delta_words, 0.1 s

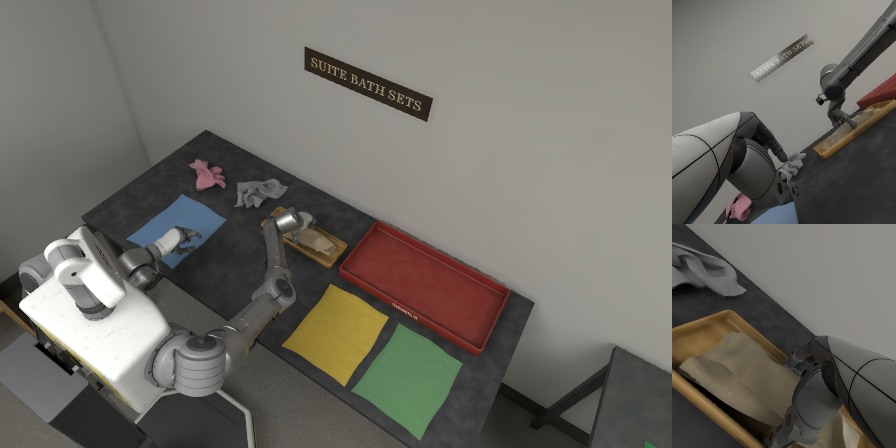R -63 1409 1116, 0 100 0, 46 -1 89, 70, tips 10 0 134, 25 85 136, 7 87 137, -12 86 132. L -438 1301 970, 45 74 50, -49 67 -56, 18, tips 15 -27 134, 16 -75 135, 7 -47 80, -11 -44 71. Base. Camera 1433, 4 77 64, 100 -6 0

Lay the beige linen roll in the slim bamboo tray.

R right 1 up 5 tipaway 0 open 3t499497499i500500500m500500500r500499500 L right 0 open 1t500500500i500500500m500500500r500500500 B500500500
